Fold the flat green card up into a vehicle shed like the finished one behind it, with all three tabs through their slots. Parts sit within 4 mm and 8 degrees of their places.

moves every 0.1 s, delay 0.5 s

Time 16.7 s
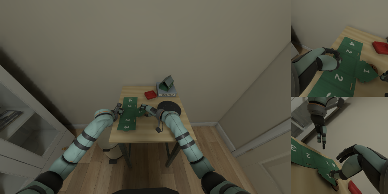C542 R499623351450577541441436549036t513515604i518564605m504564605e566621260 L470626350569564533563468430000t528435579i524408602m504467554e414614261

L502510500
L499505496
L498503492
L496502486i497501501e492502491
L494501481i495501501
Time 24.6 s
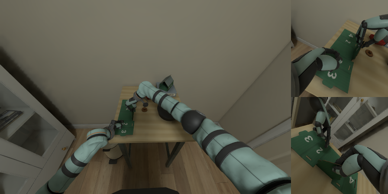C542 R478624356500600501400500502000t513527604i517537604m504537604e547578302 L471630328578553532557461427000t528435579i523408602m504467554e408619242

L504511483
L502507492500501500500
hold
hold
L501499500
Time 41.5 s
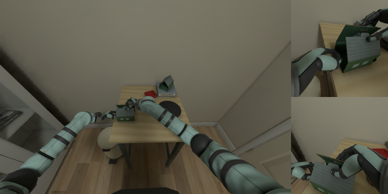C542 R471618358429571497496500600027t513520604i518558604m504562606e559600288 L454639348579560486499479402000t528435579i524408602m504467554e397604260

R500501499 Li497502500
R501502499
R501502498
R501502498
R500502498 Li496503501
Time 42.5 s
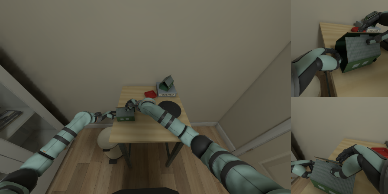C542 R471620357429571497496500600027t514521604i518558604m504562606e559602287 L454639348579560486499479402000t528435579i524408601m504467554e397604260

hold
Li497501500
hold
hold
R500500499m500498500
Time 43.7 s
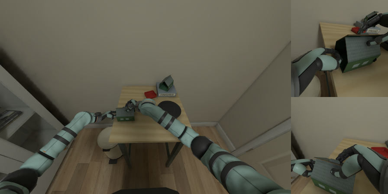C542 R471620356429571498496500600028t513521604i518558604m504564606e559602287 L454639348579560486499479402000t528435579i524408602m504467554e397604260

R521474495t500481500i500517500m499516499 L486487496i501499500
R526470494t500482498i500515499m499515499 L476482495500497500500i503499500
R533469491502502502500t500487498i500510499 L471474491500492501500
R536471488504505503500i500506500 L471469487500487501500e477487477
R531478488504505503500i500504499 L478473487500488501500
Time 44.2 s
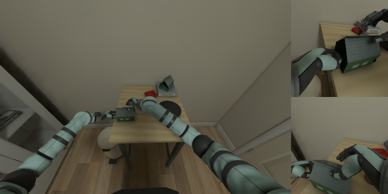C542 R473616356429571497496500600041t513514604i518565605m504570606e562601287 L454638347579560486500478402000t528435579i522409602m504467554e396604259

R523485490503504503500 L486479490500491501500
R512493495502502502500 L493489495500495500500
R504497499i500501500 L498496499500498500500
hold
hold
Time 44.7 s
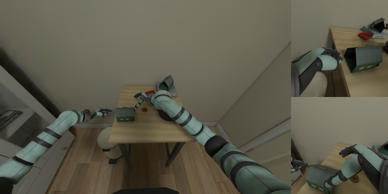C542 R488601352428569502500497600081t513490603i518587605m503589605e575601286 L441627344579561496512478403000t528435579i524408602m504467554e386598252

hold
hold
hold
hold
hold
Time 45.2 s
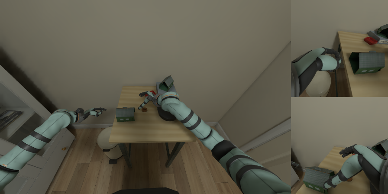C542 R494598350426567507504494600081t513490603i518589604m503589605e580602283 L436622342579562503521478405000t528435579i524408602m504467554e382595248

hold
hold
hold
hold
hold
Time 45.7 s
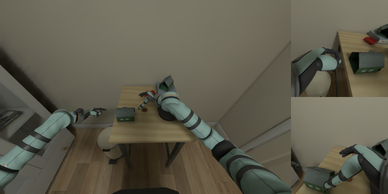C542 R494598350426567507504494600081t513490603i518589604m503589605e580602283 L436622342579562503521478405000t528435579i524408602m504467554e382595248

hold
hold
hold
hold
hold
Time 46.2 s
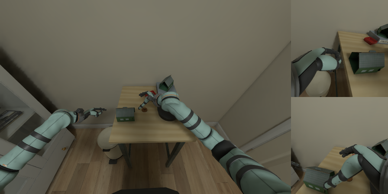C542 R494598350426567507504494600081t513490603i518589604m503589605e580602283 L436622342579562503521478405000t528435579i524408602m504467554e382595248

done
